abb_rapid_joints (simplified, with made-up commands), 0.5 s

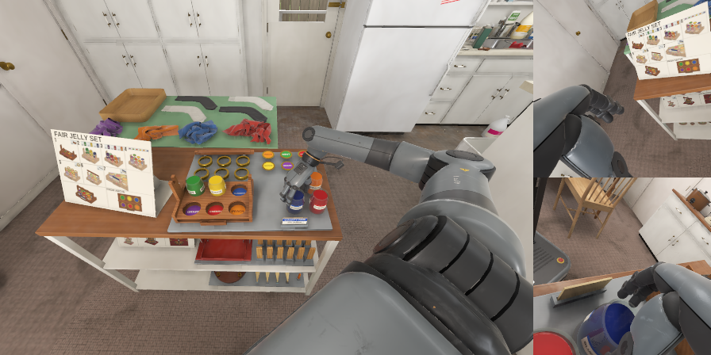R joints 12 77 -25 91 115 -74 -90, 446 -412 98, 0 0 -100, -2 100 0, 76, tips 17 0 124, 28 93 125, 6 93 125, -13 40 66. L joints -3 65 43 133 77 -103 25, 416 421 445, 0 0 -100, -100 0 0, 96, tips 17 13 122, 29 -106 123, 6 -107 125, -18 -107 121. Torso joints 736. Base. Head -35 46. Camera 116 -46 692, 57 -40 -72, -57 -82 0
T_ROB_R: MoveAbsJ [12.2,77.0,-25.3,91.4,115.0,-74.3,-90.1], v10, fine, tool0;
T_ROB_R: g_MoveTo 76.4;
T_ROB_R: Set_thumb [17.1,0.3,123.7];
T_ROB_R: Set_index [27.8,93.4,124.9];
T_ROB_R: Set_middle [5.6,93.1,124.9];
T_ROB_R: Set_ring [-13.1,40.0,66.4];
T_ROB_L: MoveAbsJ [-2.6,65.4,43.2,133.2,77.2,-103.2,24.7], v10, fine, tool0;
T_ROB_L: g_MoveTo 96.0;
T_ROB_L: Set_thumb [16.9,12.6,122.0];
T_ROB_L: Set_index [29.1,-106.0,123.5];
T_ROB_L: Set_middle [5.6,-106.9,124.6];
T_ROB_L: Set_ring [-18.0,-107.0,121.0];
Set_torso [736.2];
Set_base [0.0,0.0,0.0];
Set_head [-34.7,46.1];

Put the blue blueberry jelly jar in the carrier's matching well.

T_ROB_R: g_MoveTo 60.4;
T_ROB_R: Set_thumb [17.2,8.5,123.7];
T_ROB_R: Set_index [27.5,85.7,124.9];
T_ROB_R: Set_middle [5.6,83.5,124.9];
T_ROB_R: Set_ring [-13.1,40.0,66.5];
Set_base [0.1,0.0,0.0];
Set_head [-34.7,46.0];
